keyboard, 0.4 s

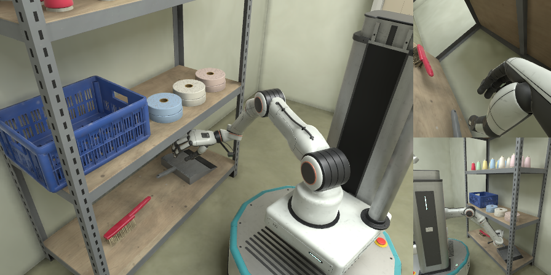R -109 1012 1319, -67 74 3, -71 -63 -32, 54, tips 21 29 177, 30 104 178, 6 104 178, -18 105 173, -39 108 155. Camera 1294, 1 56 83, 100 -2 0

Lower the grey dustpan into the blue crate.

> a1 f31 w4 i8 q6 l7
